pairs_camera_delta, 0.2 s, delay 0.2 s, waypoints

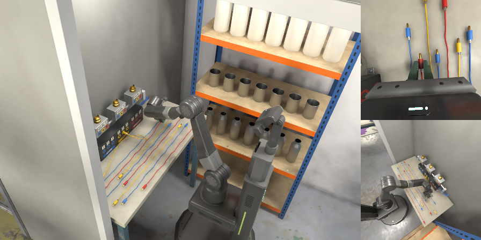R -124 2 2148, 14 49 86, 87 35 -34, 12. Base. Camera 2256, 4 -75 -66

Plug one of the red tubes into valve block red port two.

position x=-2 y=-14 z=-20 rotation rx=+0.0 ry=-0.5 rz=-0.4 grip=-12 | base forward=+0 left=+0 turn_left=+0.0
